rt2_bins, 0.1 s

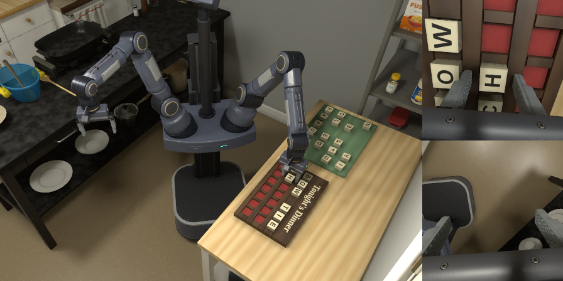R 312 -465 299, 0 0 -100, 0 -100 0, 110. L 446 314 45, 0 0 -100, -69 -72 0, 54. Base. Camera 1422 -132 1338, -69 7 -72, 12 99 -2

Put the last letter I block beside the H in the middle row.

0 128 128 128 128 128 128 0 125 142 137 128 128 128 130 128 128 128
